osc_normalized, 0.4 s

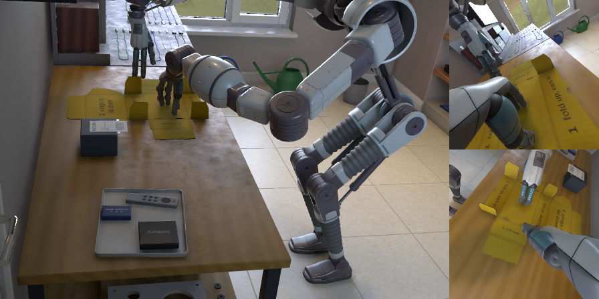R 805 -314 872, -11 -54 -83, 17 81 -56, 35, tips 72 128 91, 38 178 119, 6 189 127. L 728 -29 783, 1 0 -100, -25 97 0, 61, tips 21 -17 153, 30 -98 155, 6 -99 154. Base. Camera 1027 1817 1633, -24 -85 -48, -97 22 9

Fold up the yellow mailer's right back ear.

[-0.004, 0.291, -0.160, 0.000, 0.000, 0.000, 0.40, 0.000, 0.000, 0.000, 0.000, 0.000, 0.000, 0.000, 0.000, 0.000, 0.000, 0.000, 0.000, 0.000, 0.000, 0.000, -0.22, 0.001, 0.007, -0.002, 0.006, -0.006, 0.000, 0.000, 0.000, 0.000, 0.000, 0.000, 0.000]
